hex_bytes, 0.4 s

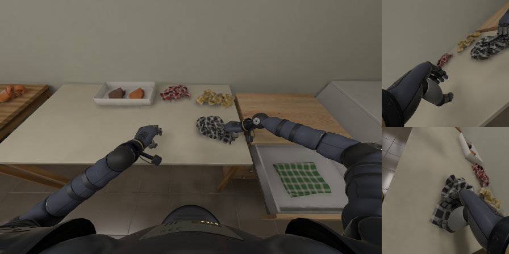R 216 633 413, 0 100 0, -89 1 46, 36, tips 15 21 124, 21 72 125, 4 72 125, -12 73 122, -27 75 109. L -158 507 324, 8 93 36, -23 37 -90, 39, tips 15 -20 124, 21 -74 125, 4 -74 125, -13 -74 122, -28 -76 109. Base. Head 0 52. Camera 1470, 0 79 62, 100 0 0

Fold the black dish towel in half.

7FA81B8CD7F37EB7FFA05800800800800800800800800800800800800800800800800800800800800800980800800800800800800800800800800800800800800800800800800800800
